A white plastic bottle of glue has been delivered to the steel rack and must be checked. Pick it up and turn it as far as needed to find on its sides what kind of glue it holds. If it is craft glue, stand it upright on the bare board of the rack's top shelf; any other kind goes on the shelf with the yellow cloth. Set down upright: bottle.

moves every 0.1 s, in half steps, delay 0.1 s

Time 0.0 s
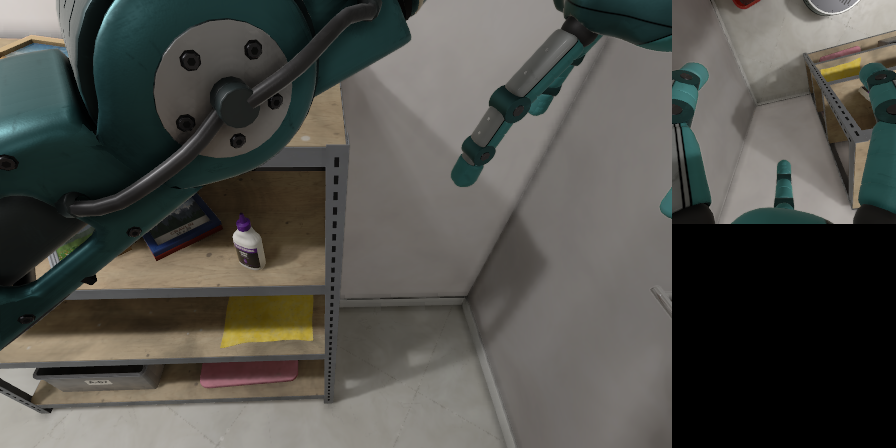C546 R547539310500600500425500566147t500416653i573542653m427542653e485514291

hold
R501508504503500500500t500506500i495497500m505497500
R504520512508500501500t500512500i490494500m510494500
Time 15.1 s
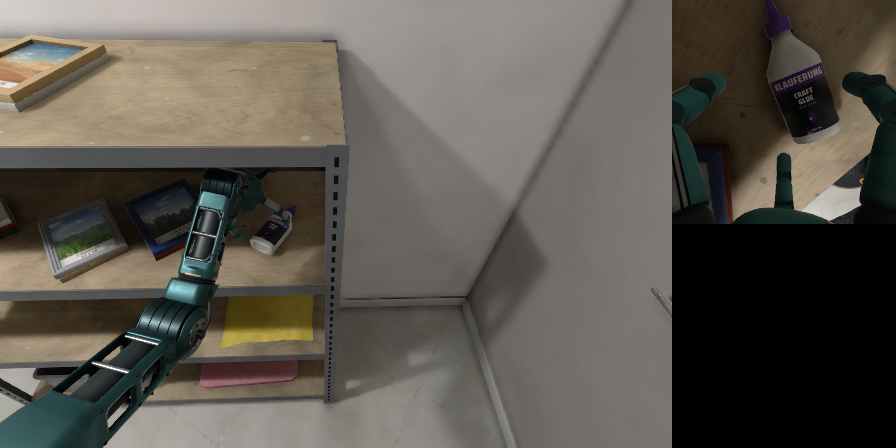C546 R457662410518596522520518404121t500431652i560534652m441534652e437637322

R520516512486522521500
R519512508486518518500
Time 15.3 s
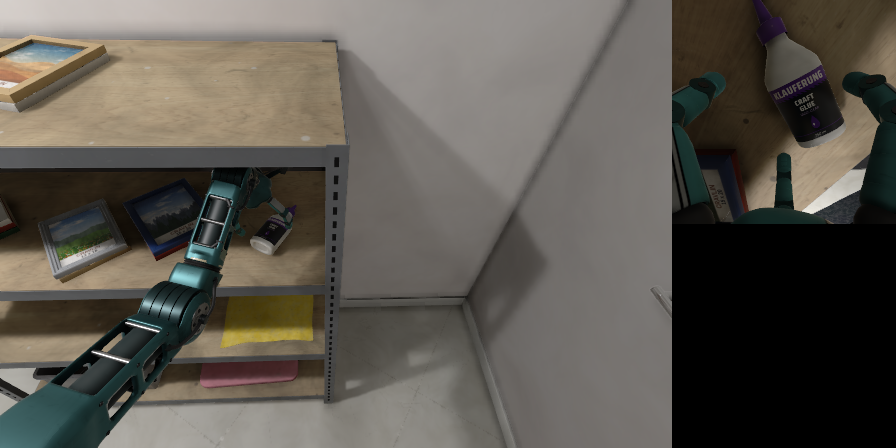C546 R459664412511598515510514401121t500431652i560534652m441534652e439630325

R512508503489514516500
R507506499493510511500
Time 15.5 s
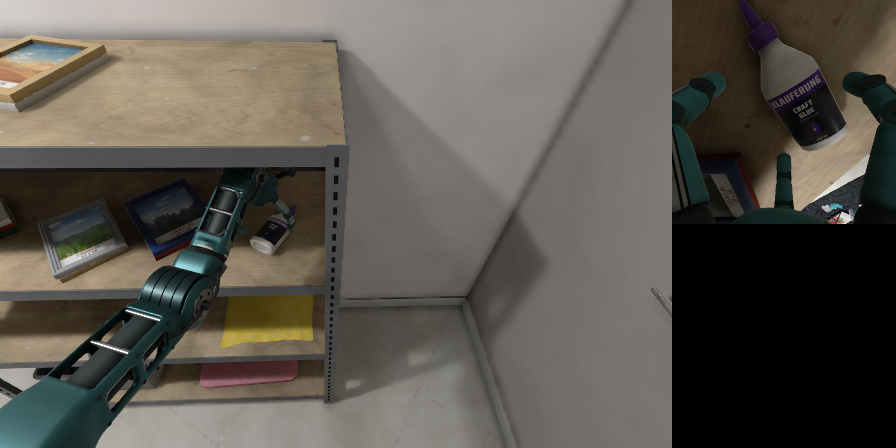C546 R461665412505599509502509400121t500431652i560534652m441534652e441622327

hold
hold
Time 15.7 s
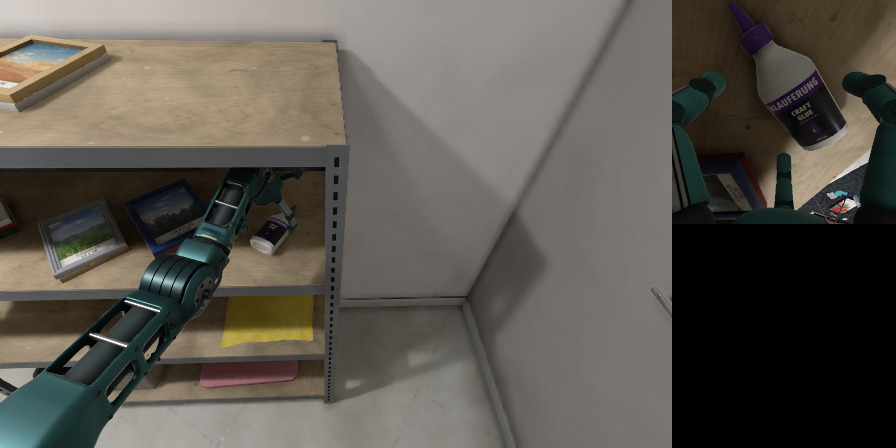C546 R461666412501600506498506400121t500431652i560534652m441534652e442617328

hold
R497512500
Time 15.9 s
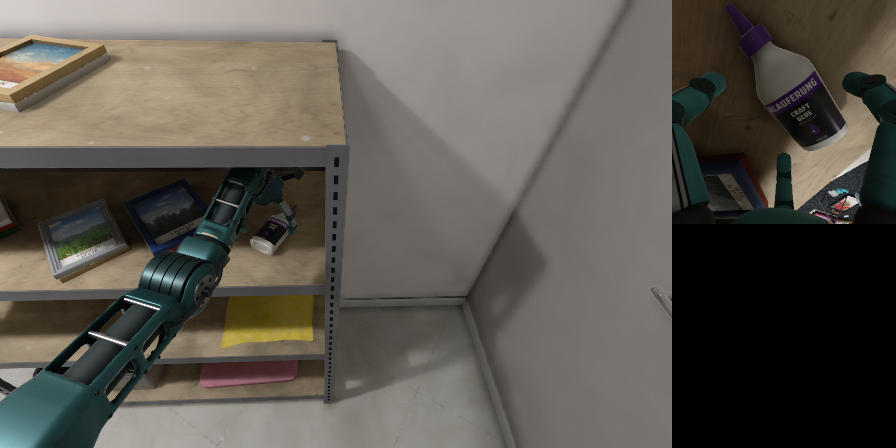C546 R461666412501600506497506400121t500431652i560534652m441534652e442617328

R497524500499500498500t500503500i497498500m502499500
R499530498t500506501i495497501m506497501
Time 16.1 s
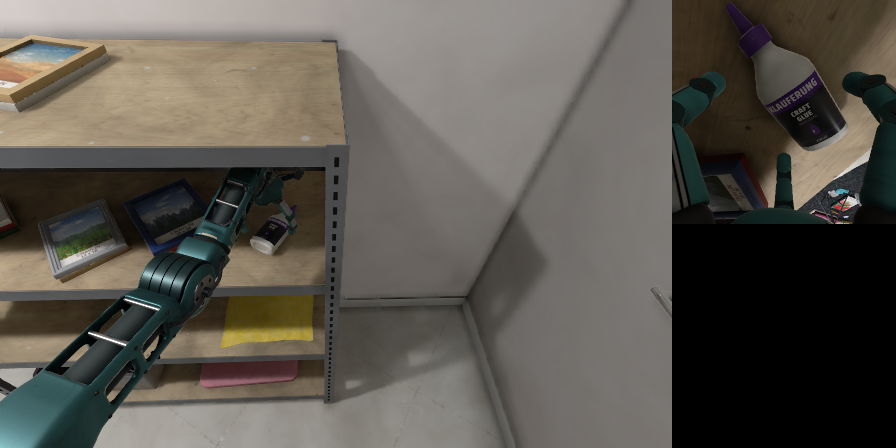C546 R461667412501600506497506400121t500431652i560534652m441534652e442617328

R500526500499500498500t500504500i498499500m503498500
R499526498t500499500i499499500m502499500
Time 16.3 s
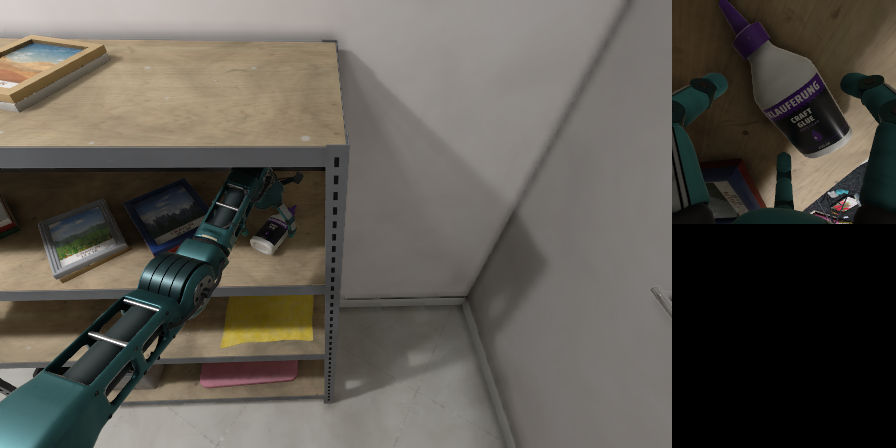C546 R461670412501600505497505400115t500434653i557533653m443533652e442618328

R497520500t500505500i491495500m509495500
R497514500t500499500i499499500m501499500
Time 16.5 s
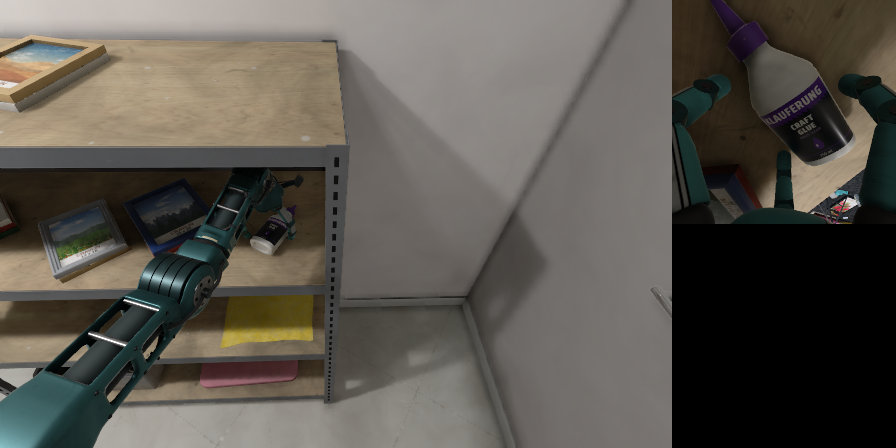C546 R461672412502600505497505400112t500435653i556533653m444532652e442618328

Rt500503500i496498500m504498500
R500500500t500499500i503501500m497502500
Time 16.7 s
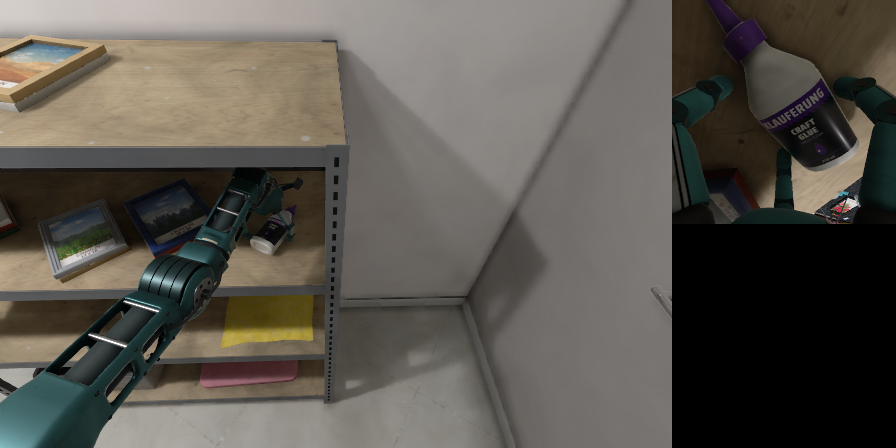C546 R461674412502600505497505400104t500437653i552530653m449530652e442618328

Rt500502500i498499500m502499500
Rt500507500i494496500m507496500
Rt500512500i490494500m510494500
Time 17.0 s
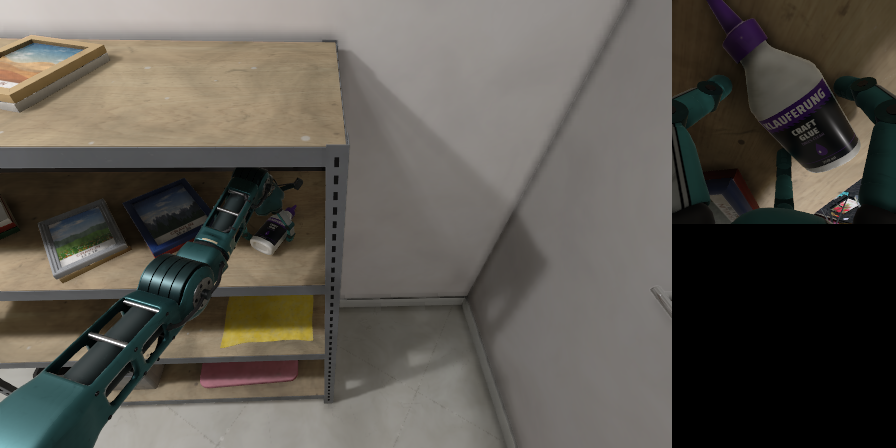C546 R461674412502600505497505400106t500437653i553530653m448530652e442618328

Rt500511500i490494500m510494500
Rt500508500i502501500m510494500
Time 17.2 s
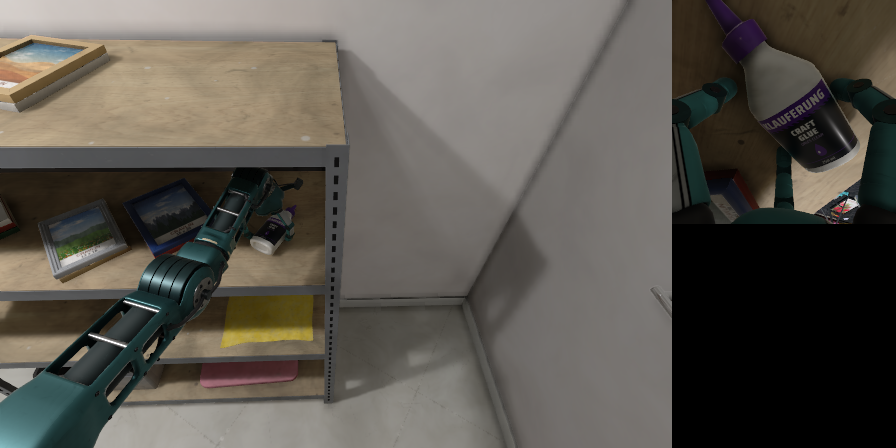C546 R461674412502600505497505400093t500444653i548528653m454527652e442618328

Rm500500499
Rt500508500m499501500
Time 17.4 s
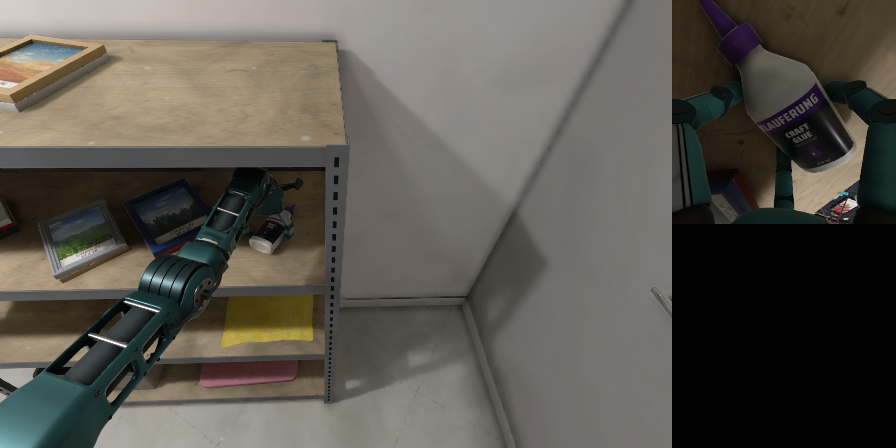C546 R461674412502600505497505400084t500450653i546526653m458524653e442618328

Rt500512500
Rt500503499i493496499m507496499
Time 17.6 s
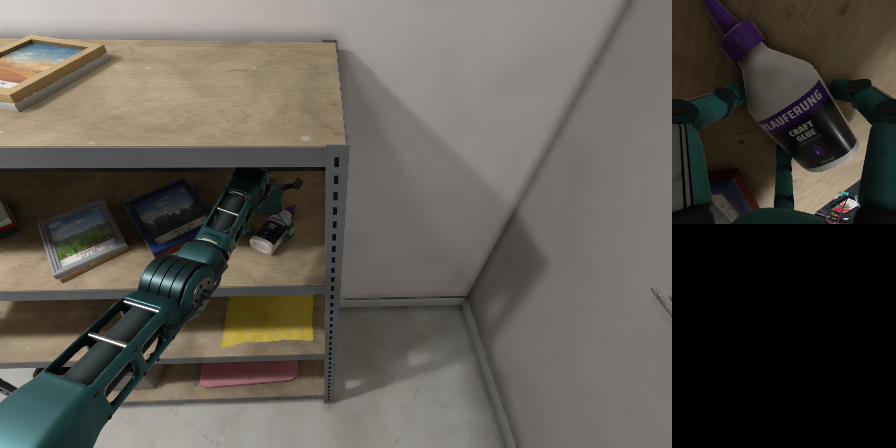C546 R461674412502600505497505400084t500453653i549528653m458524652e442618328

Rt500507498i484491498m517490497
Rt500513496i475486496m524486494
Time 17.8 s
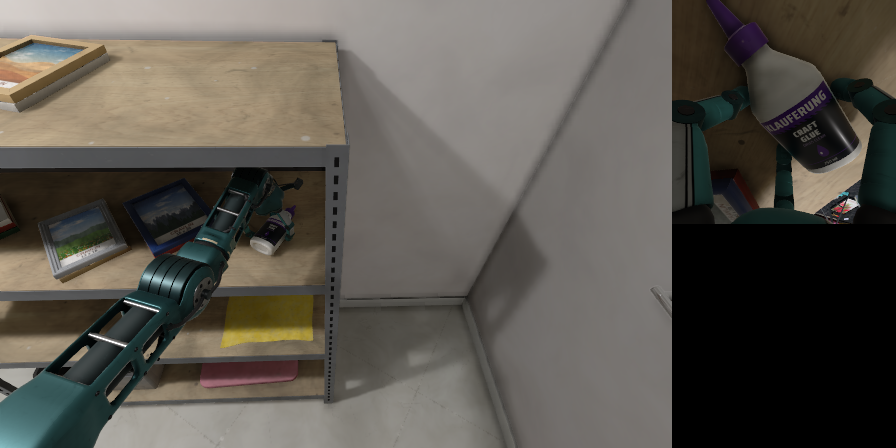C546 R461674412502600505497505400081t500458653i549528653m458524652e442618328

Rt500515496i476486496m521488494
Ri476486496m518490495
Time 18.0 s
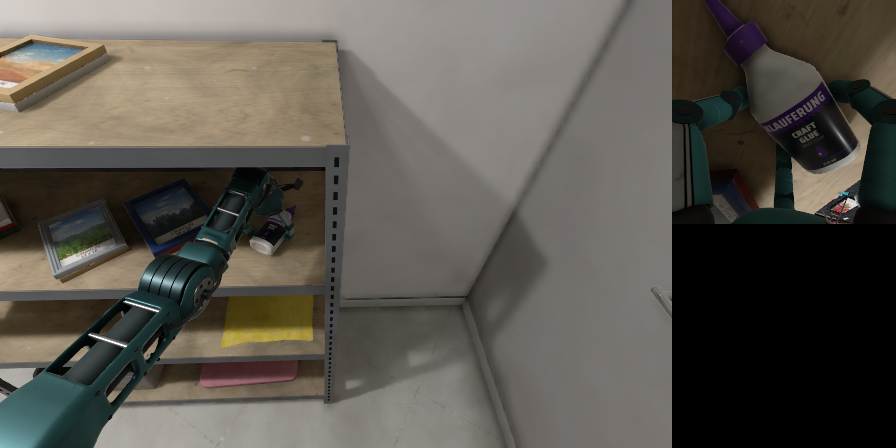C546 R461674412502600505497505400074t500459652i547527652m465520652e442619328

Ri475485496
Ri475485496m515491496
Ri475484496
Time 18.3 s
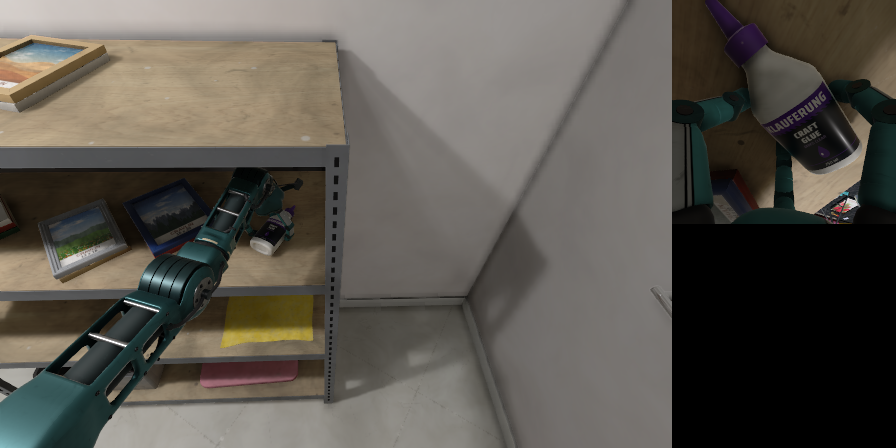C546 R461674412502600505497505400072t500460651i547527652m467519651e442618328

Ri475484495m515491495
Ri476484495
Ri476483495
Ri476483495
R500496500i476483495
R500492500i476483495m515491495
R500486500i476482495m515491495
R500476500i477482495m515491495
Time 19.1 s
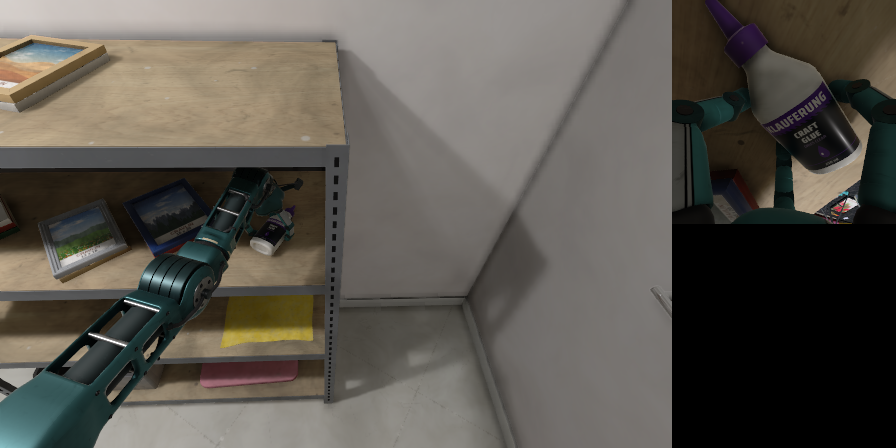C546 R461674412501600505497505400072t500460651i547527652m467519651e442618328

R499472498i477482495m515491495
R499472498i477482495m515491495
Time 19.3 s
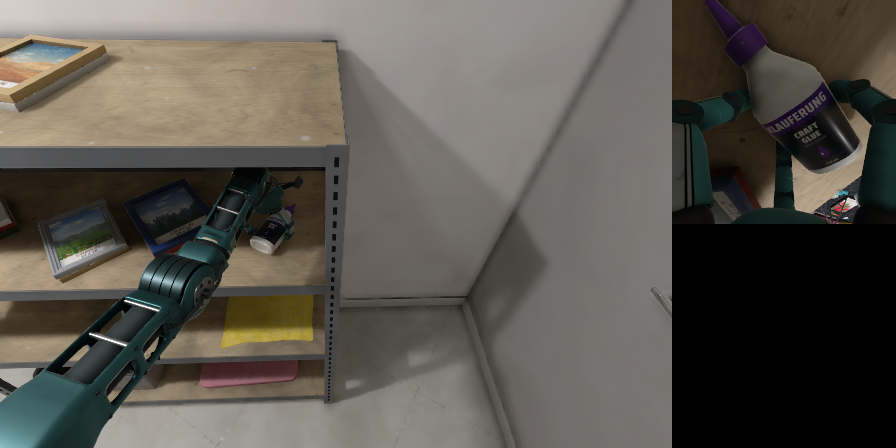C546 R461673412501600505497505400072t500460651i547527652m467519651e442618328

R499474498499500498500i477481495m515491495
R500480500i478481495m515491495
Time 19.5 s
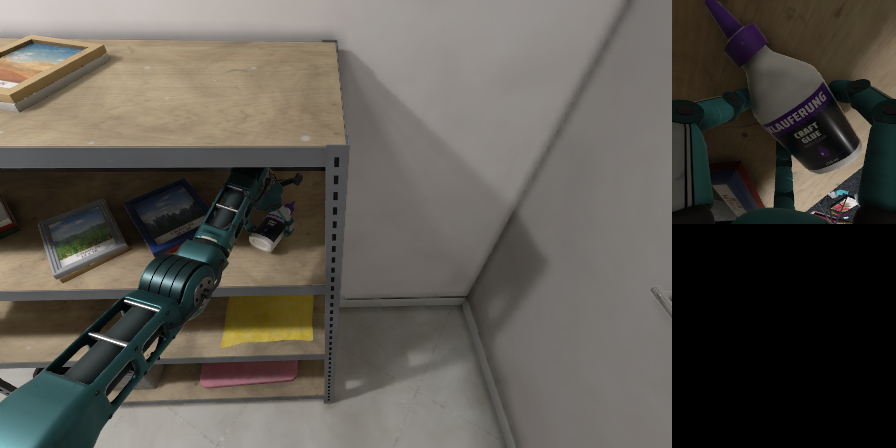C546 R461670412501600505497505400072t500460651i547527652m467519651e442618328

Ri478481495m515491495
R500498497i478481495m515491495
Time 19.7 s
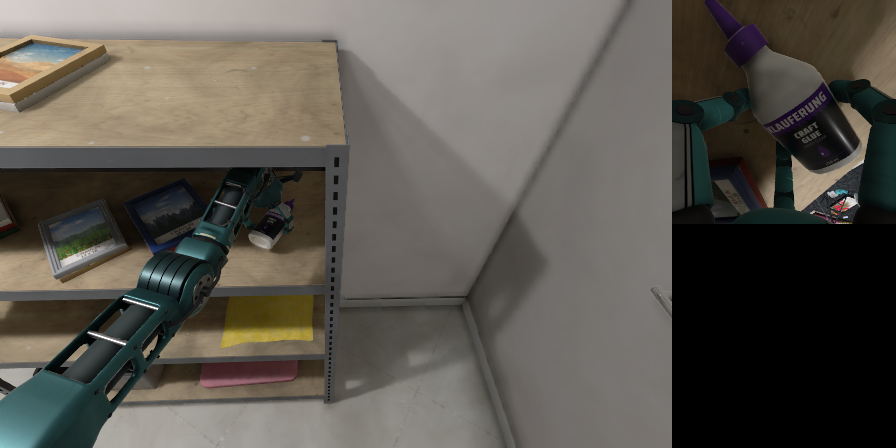C546 R461668412502600505497505400072t500460651i547527652m467519651e442617328

Ri478480495m515491495
Ri478480495
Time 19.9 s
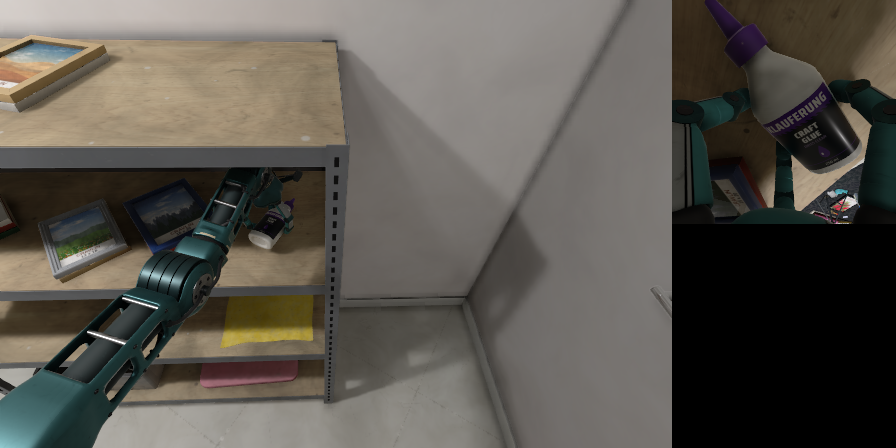C546 R461668412502600505497505400072t500460651i547527652m467519651e442617328

Ri478480495
Ri478480495m514491495
Ri478480495
Ri478480495
Ri478480495
Ri479479495m514492496
Ri479479495
Rt501512497i479479495m513492496
R502492499502500499500t501512497i479479495m513492496
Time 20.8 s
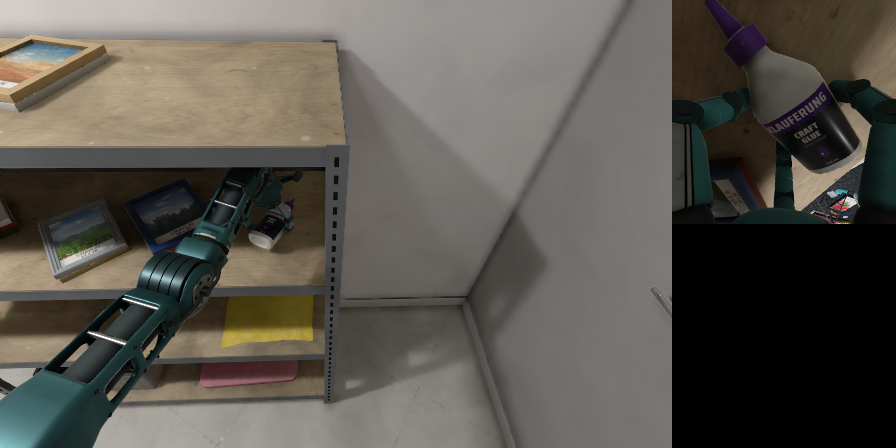C546 R461668412502600504497505400072t500460651i547527652m467519651e442617328

R504490502508500497500t501512497i479479495
R506484505515500496500t501512497i479479495
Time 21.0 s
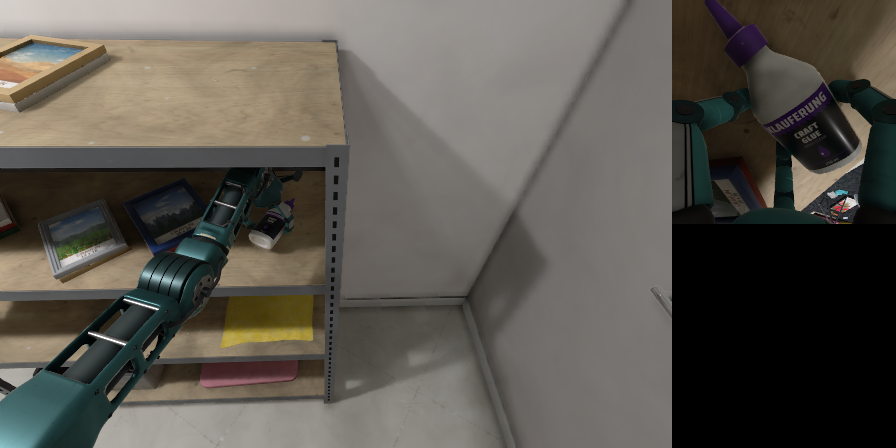C546 R461667412502600506497506400072t500460651i547527652m467519651e442618328

R511478507524498494500t501512497i479478495m513492496
R514472505531498491500i479478495m513492496
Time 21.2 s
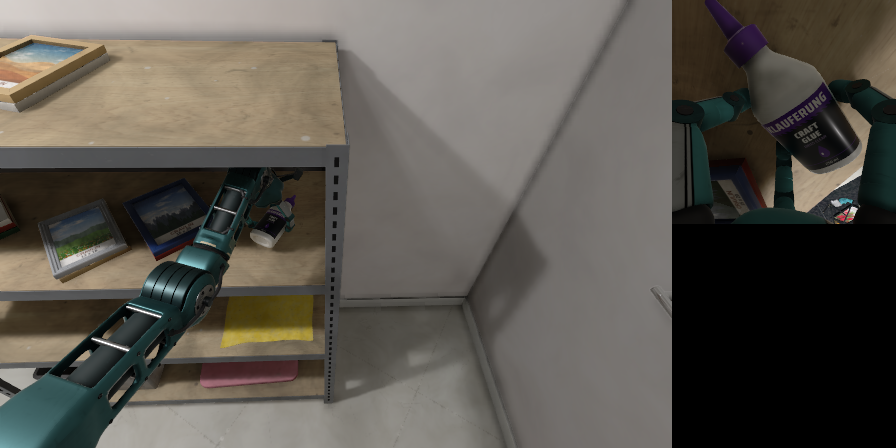C546 R462666413504599512498512401072t500460651i547527652m467519651e442622327

R512470496535498490500i479478495m512492496
R510464487538498491500t501513497i479478495
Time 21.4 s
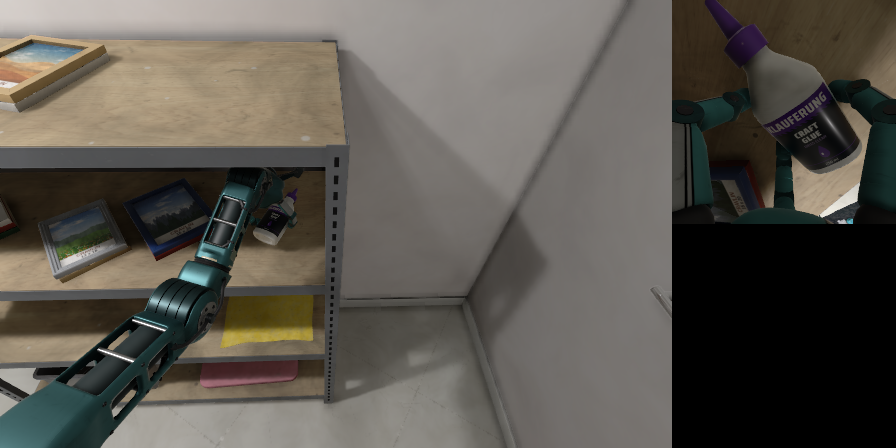C546 R464664414507597523499524403072t500461651i547527652m467519651e442630324

R508460478538498491500t501513497i479478495
R509460470537498489500t501512497i479478495m512493496
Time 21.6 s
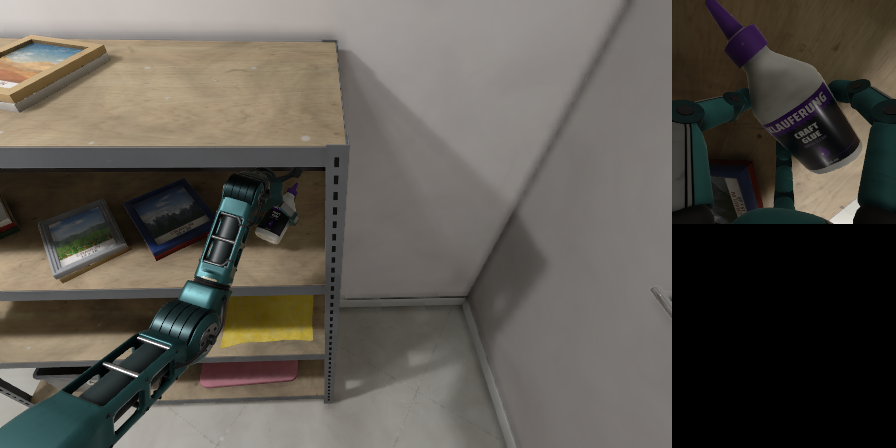C546 R465660413510592537501537407071t500461651i547527652m467519651e441639319

R509458463539500488500t501512497i480478495
R510458454540500489500t501512497i480478495
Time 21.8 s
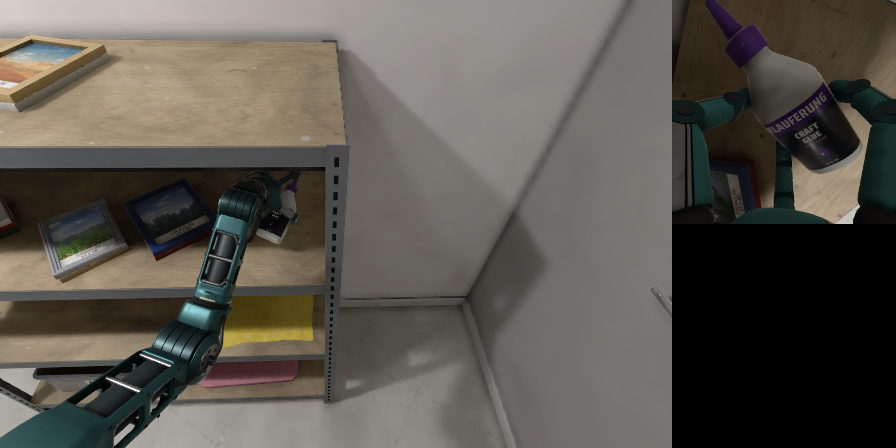C546 R466656410513586549503549413071t500461651i547527652m467519651e441647314

R508456445539500492500t501512497i480478495m511493497
R510454431538502493500t501512497i480478495
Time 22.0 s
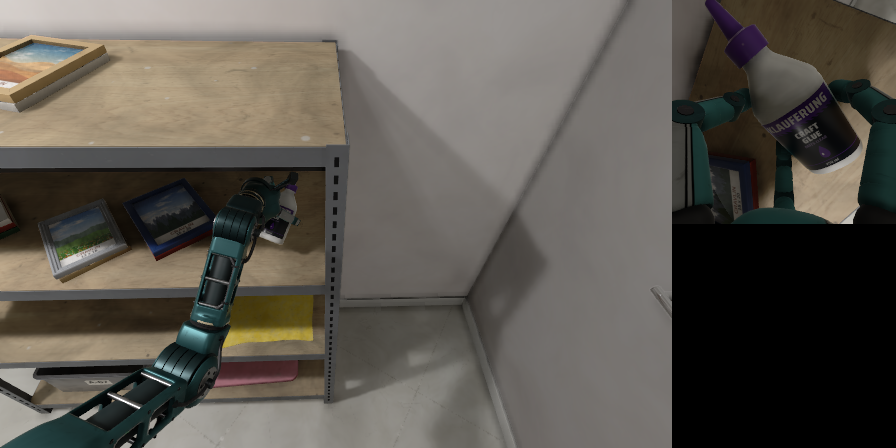C546 R467652406516578561505561421071t500461651i547527652m467519651e440655308

R509450414538502493500t501512497i480477495
R511450403536502495500t501512497i480477495
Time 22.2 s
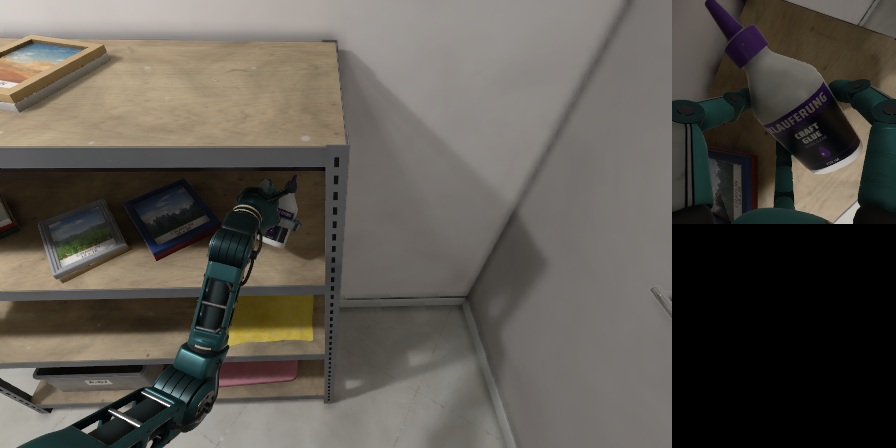C546 R468647399518569570506571430071t500461651i547527652m467519651e440661301

R513450396533502497500t501512497i480477495
R515450395530502499500t501512497i480477495
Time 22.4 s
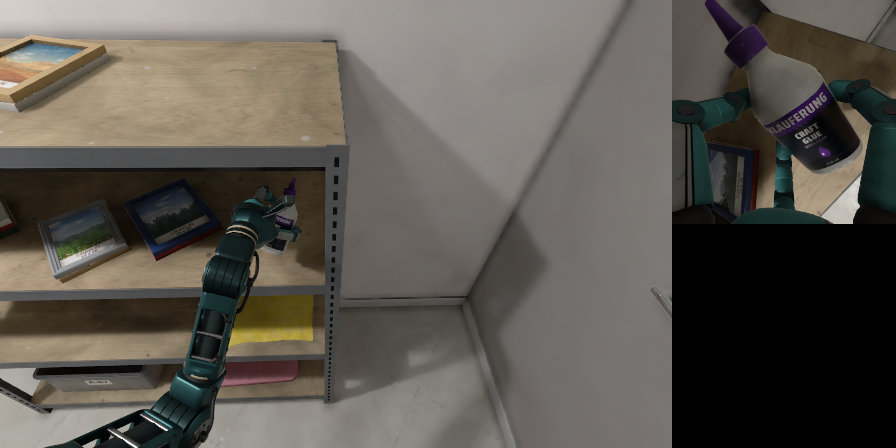C546 R469642389520558579507579439071t500461651i548527652m467519651e439668292

R517448395528500501500t501512497i480477495
R520446398527500502500t501512497i480477495
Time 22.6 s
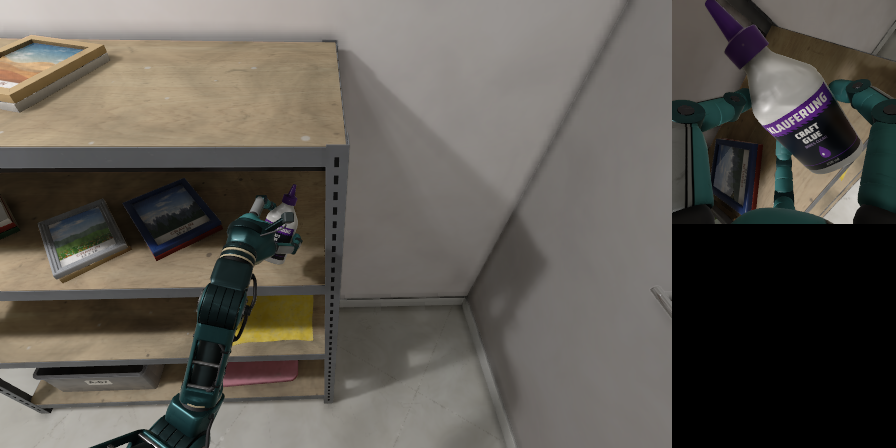C546 R470637378521550584506585448071t500461651i548527652m467519651e438672284

R522440402526502500500t501512497i480477495
R522430412526502500500t501512497i480477495
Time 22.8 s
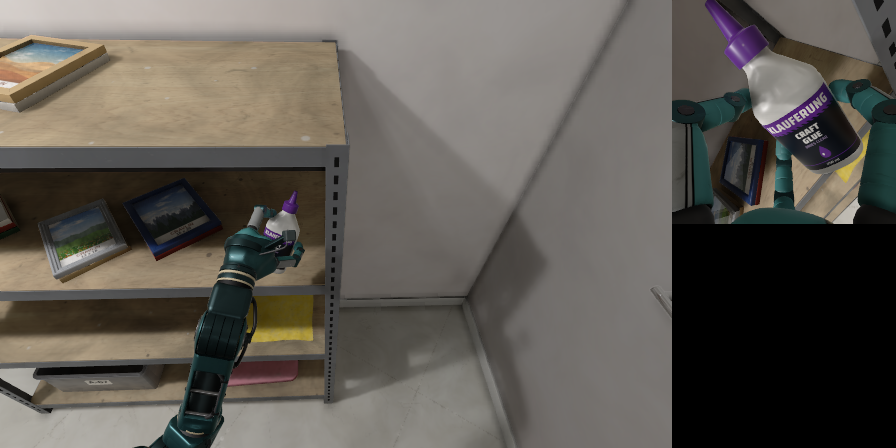C546 R473631368520542589506590457071t500461651i548528652m467519651e438675277

R522418424524500499500t501512497i480477495m511494497
R522406440524496494500t501512497i480477495
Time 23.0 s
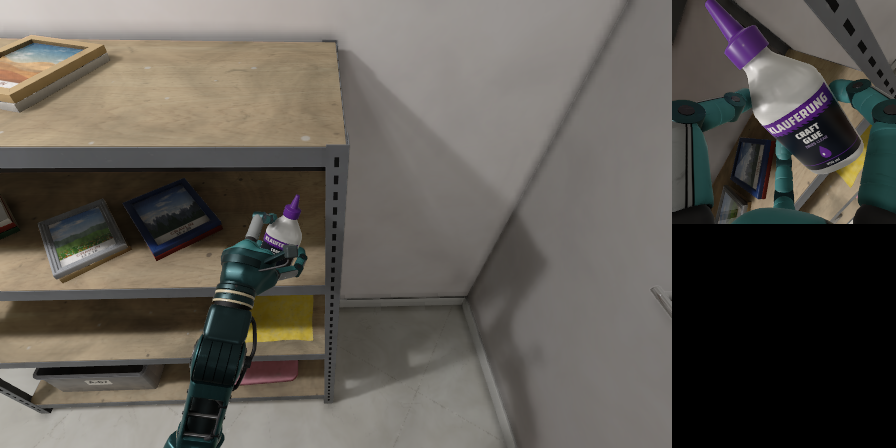C546 R475624359521533592505594465071t500462651i548528652m467519651e439676272

R518396458521494491500t501511497i480477495m510495497
R512390476517494489500t501511497i480477495m510495497
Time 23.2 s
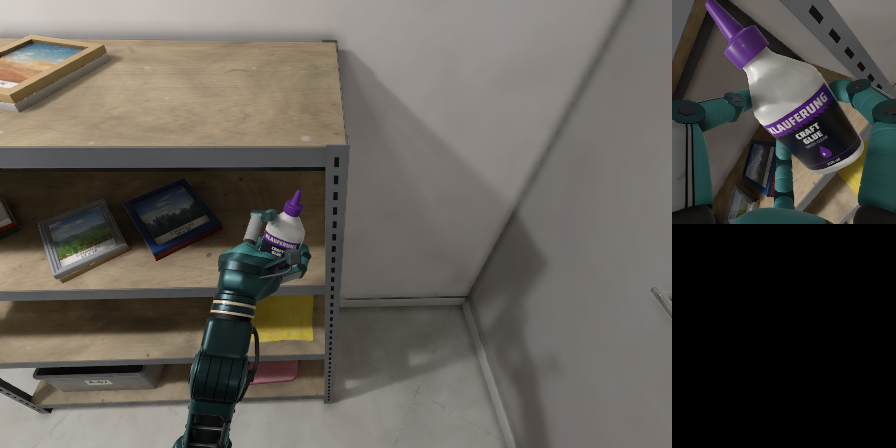C546 R477614353520525595508596473070t500462651i548528652m468519651e443675272

R507386489513494487500t501511497i479477495m510495497
R500384497511492484500t501511497i479477495m510495497
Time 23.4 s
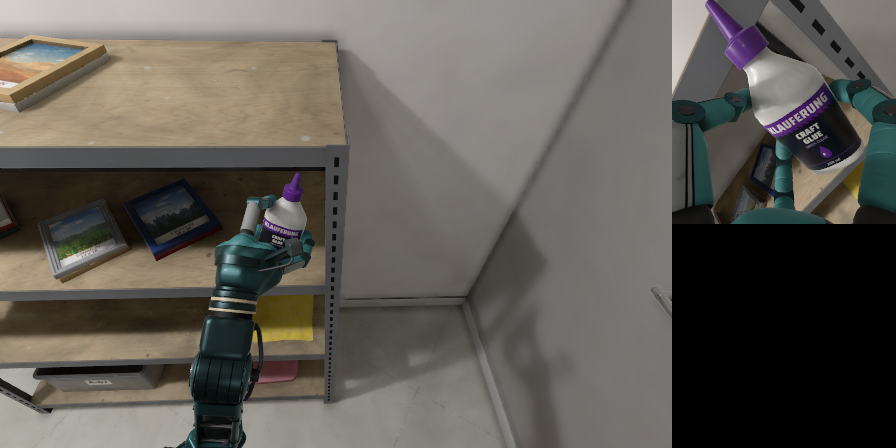C546 R478602351519519596512597478070t500462651i548528652m468519651e450672275

R494384499509494483500t501511497i479477495m510495497
R488386501508496484500t501511497i480477495m510495497
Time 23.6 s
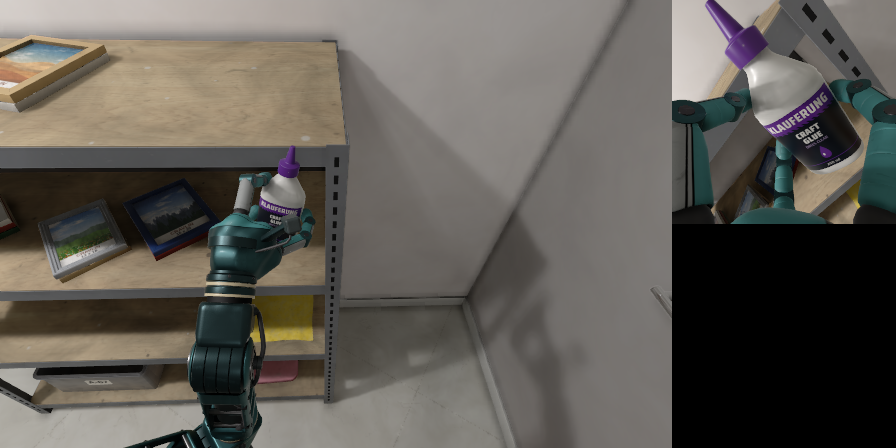C546 R478590351517515597518597482070t500462651i548528652m468519651e458665281

R484386505509498485500t501511497i480477495m510495497
R477388513509500485500t501511497i479477495m510495497
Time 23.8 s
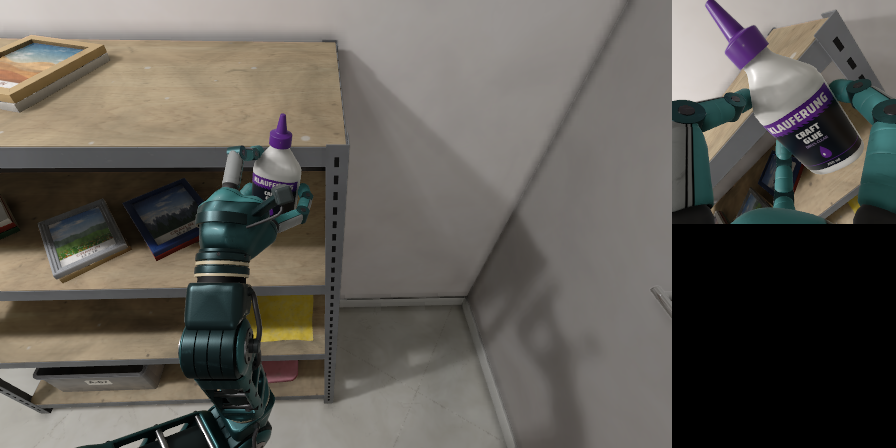C546 R476579352516511598524596485070t500462651i548528652m468519651e466657287

R472390522509502485500t501511497i479477495m510495497
R465400540509502488500t501511497i480477495m511496497
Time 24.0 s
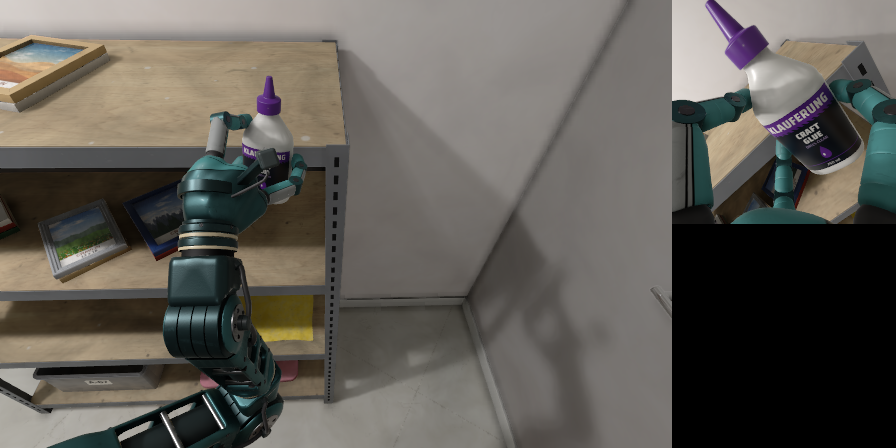C546 R474567353517507598529595488070t500462651i548528652m468519651e470648294

R463414559508502491500t501511497i480477495m511496497
R457436579507504492500t501511497i480477495m511496497
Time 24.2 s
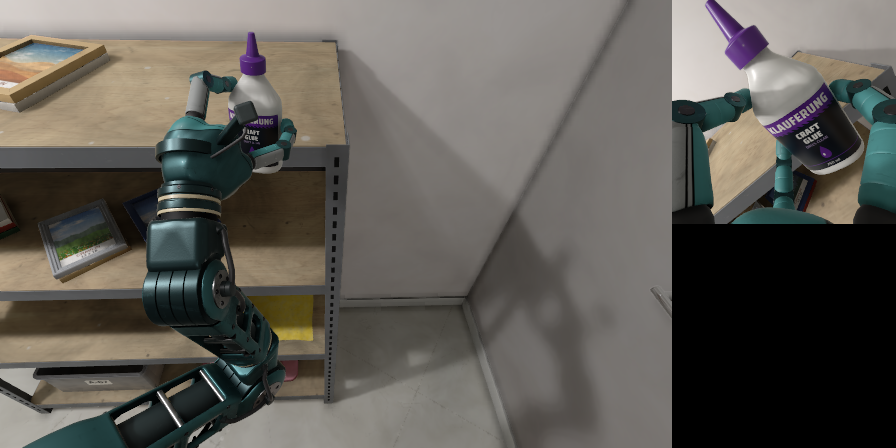C546 R471557358518504598532594490070t500462651i548528652m468519651e471639302

R456456593507506492500t501511497i480477495m511496497
R453476600505508494500t501511497i479477495m511496497
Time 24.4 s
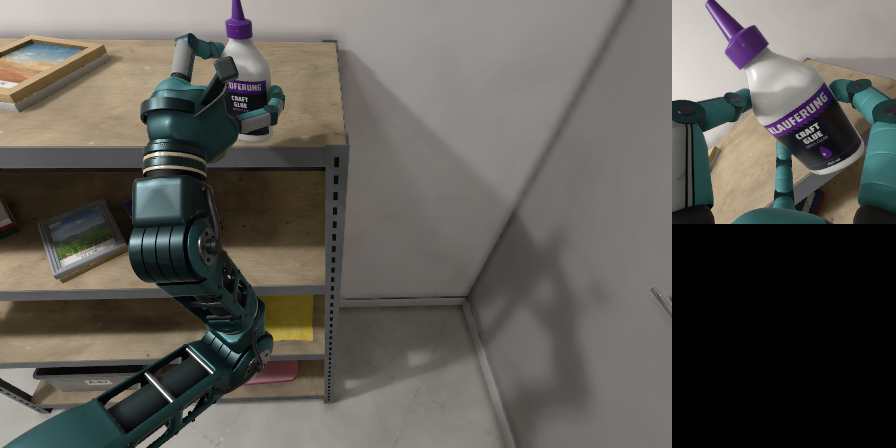C546 R467551367519502598534594491070t500462651i548528652m468519651e466633310

R454492604504510495500t501511497i480477495m511496497
R458512593506514495500t501511497i480477495m511496497
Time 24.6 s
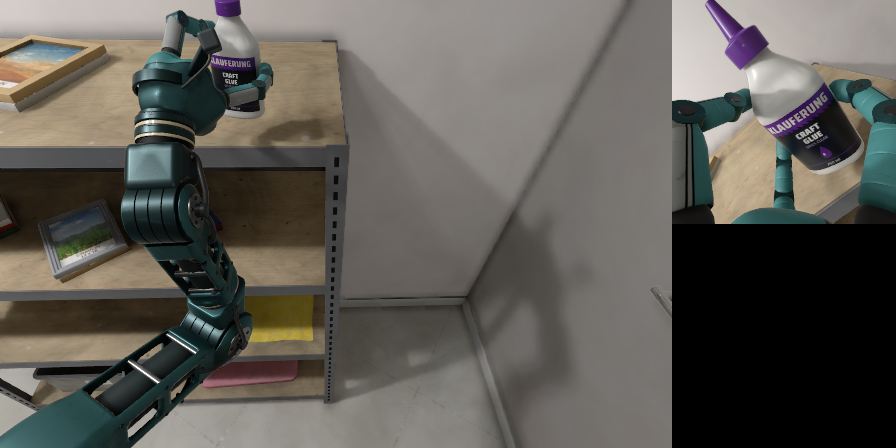C546 R462549378522500597536593492070t500462651i548528652m468519651e457632317

R466534577506518495500t501511497i480477495m511496497
R477546551506518495500t501511497i480477495m511496497
